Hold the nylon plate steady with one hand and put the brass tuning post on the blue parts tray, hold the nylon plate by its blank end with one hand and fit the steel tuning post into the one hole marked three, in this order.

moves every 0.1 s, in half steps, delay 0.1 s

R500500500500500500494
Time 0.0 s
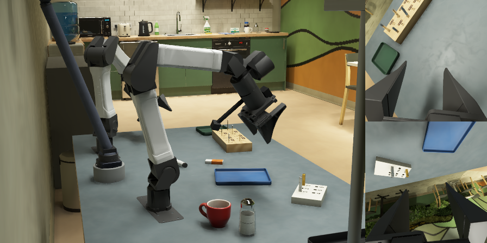C512 R555589604554578530467487593075 L480604747567571479432548444075

R501510490502502508500
R503524473504504523490
R514540448507510537500
R528554420511520551491
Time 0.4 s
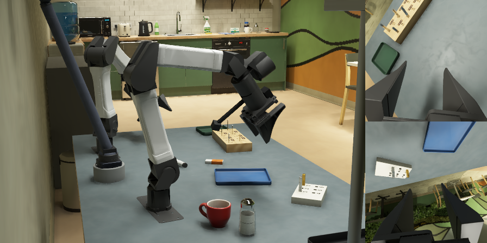C512 R556590602553579530469485594059 L480604747567571479432548444075

R539554402514526557500
R539550395521532557490
R540546397526536559500
R542546403532544560500
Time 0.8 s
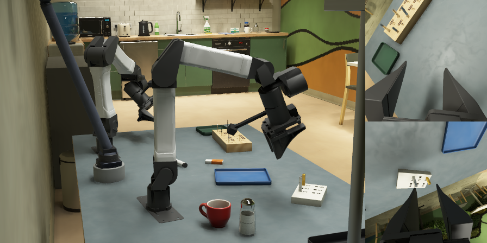C512 R565599586537589526491476597040 L480604747567571479432548444075

R548546413536548560500
R553550424540552558500
R551550444539548549500
R545548465532538537500
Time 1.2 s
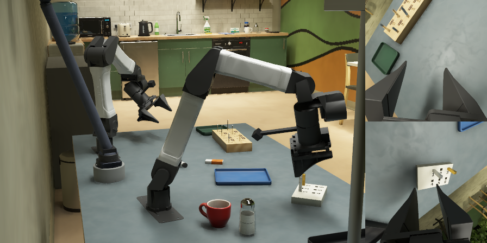C512 R576607570522592531521464591040 L480604747567571479432548444075

R529548495
R516548521515512514500
R510538529509504508500
R509528527
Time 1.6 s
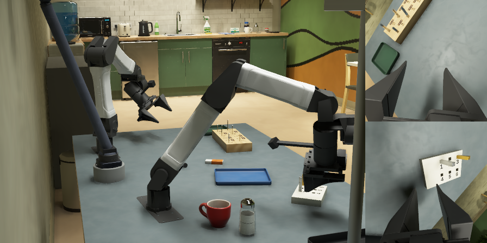C512 R580614566516592537535460584040 L480604747567571479432548444075

hold
hold
R504526511
hold
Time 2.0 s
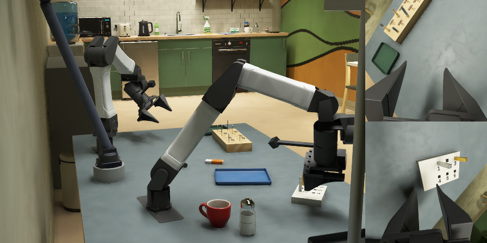C512 R581614568516591537535459584040 L480604747567571479432548444075

hold
R509524508500506500500
R518524508496510493497
R520532512493514492500
R520538514493514492495
R518546515493510495500
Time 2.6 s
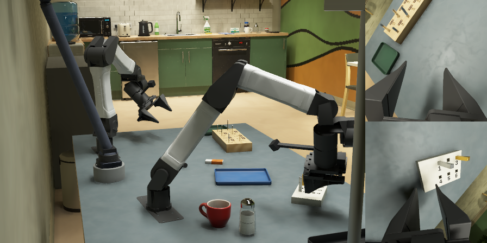C512 R581617569517591537537459584037 L480604747567571479432548444075

R514556513495508498500
R510558510496504500500
R506556506
R500556500496502505500
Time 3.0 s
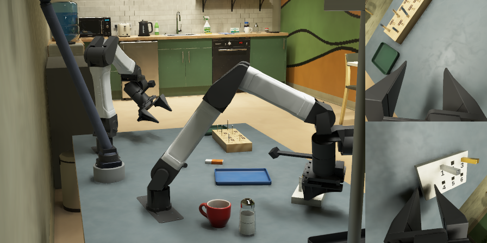C512 R582623571518592535540460583032 L480604747567571479432548444075

R493558495493502508500
R487562489489502513500
R479570484486500515500
R468590477480500521500
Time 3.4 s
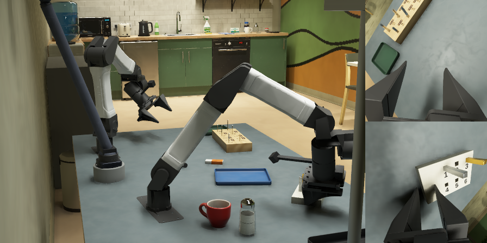C512 R582627571518592534540462583032 L480604747567571479432548444075

R458612466472498527500
R452620463471498530500
R452620463
R452620463471498530500
hold
L500500500500500500497
R420606467474488535500 L499498482506510499500
R372586473476472543500 L499494453518526499497
R336574473478458547500 L499488418532546496500
R308566473481448548500 L502484386542566493497
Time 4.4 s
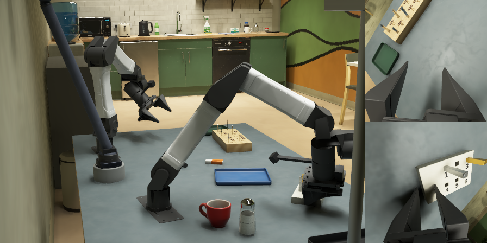C512 R582627571518592534539462584033 L480604746567571479431549446069

R295560471482442549500 L505482366550576490500
R292556468483440547500 L510486363552580491497
R294552469482438545500 L515484363556580489500
R305550468481438540500 L523478370561578486497
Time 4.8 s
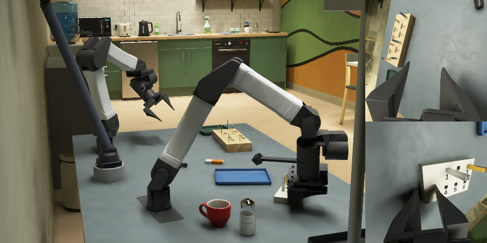C512 R568626571511593535526463589033 L483600729564572473423562484063

R315548465479438537500 L530478378561576482500
R327546462478438533500 L539480382562574479497
R333544461477436529500 L550484385559574474500
R340540461475436525500 L563490384554572470497
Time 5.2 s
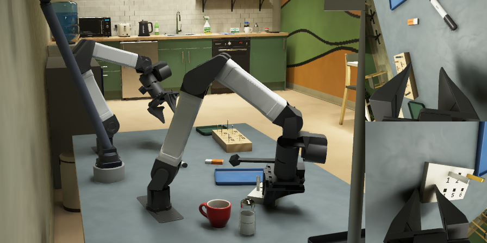C512 R550626573501593537508463592033 L485597705553576463430564532057

R346538463476436523500 L567494379548572464500
R350538463476436518500 L568498372545572461497
R359536465478440517500 L562498366543574458500
R369536464477444516500 L558490364541576454497
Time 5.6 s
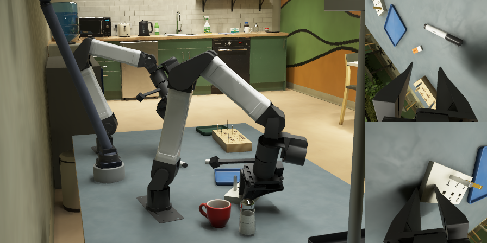C512 R535626574492592537490462592033 L490597684546578458458561568051

R387536463477450513500 L557490360539578451500
R408534463476456511500 L557496360538582449497
R455538457474466499500 L555502357538584449500
R514546451472474479500 L556502356537588447497
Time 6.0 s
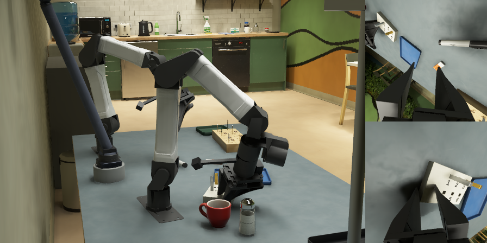C512 R522626575486592537476461589033 L494597662540578453499552586045

R544548448472480470500 L554500352532588443500
R548548447 L553498350526586440497
R548548447 L545502348518588439500
L540504347512592440497
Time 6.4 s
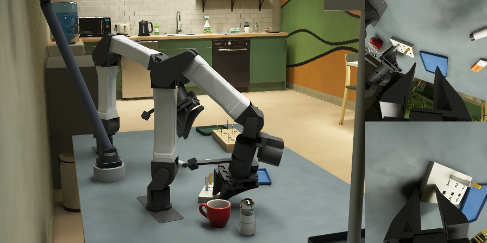C512 R520626575486592536472461588033 L498598639535578448545535582039

L536510349512594445500
L530514354512592447497
L520516374510580457500
L509516398508562470497
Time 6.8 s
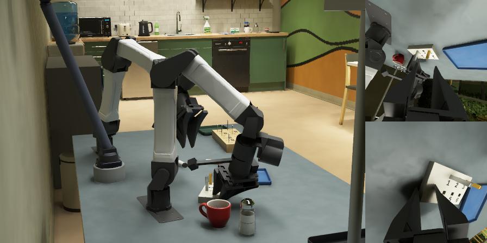C512 R520627575486592536472461588033 L502600619530575440580515558033

L505514431505542481500
hold
L499510482
hold
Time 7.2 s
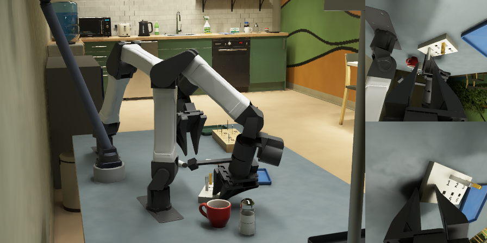C512 R520627575486592536472461588033 L503601606525573436593502538030

hold
R547548448472482475500 L498510492504506502497
R548550450474468478500
R549554452475452480500 L496510493
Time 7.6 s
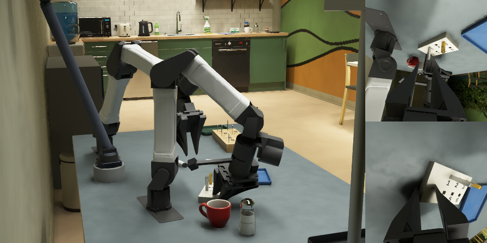C512 R520627575486592536472461588033 L504601606525572436593500536027

R553554456478440481500
R559554462478430481500
R564554464480428477500
R570554465480428472500
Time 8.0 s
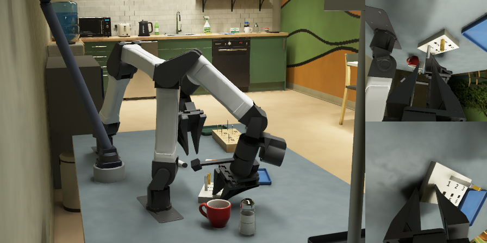C512 R520627576480592535461460583033 L504600606525572435593500536027

R573554470482434471500
R577554473482440469500
hold
R576554468
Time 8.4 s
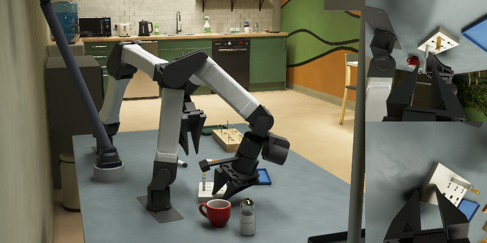C512 R521627577471591530444459572033 L504600606525572435593500536027

hold
R576554468
R576554468486480467500 L495514498502510503500
R577552473486502462500 L499514507500528504500
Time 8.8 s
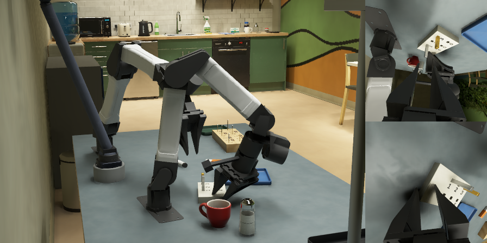C512 R521627577470591528440459568033 L504600606525572435593500536027

R578550475486526459500 L505512518496550505500
R575548474486540459500 L513510532494564506500
R570550474485548458500 L527508544493566504500
R568550471485548460500 L535506542493556504500
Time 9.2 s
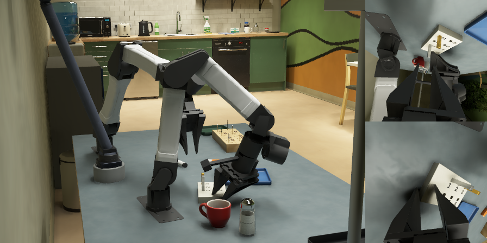C512 R520627576472591529445459573033 L505600607516571431597500523027

R565550468486544462500 L529506532493546504500
R558550465486536462500 L514508517496534505500
R553550463484528463500
R555550462482518464500
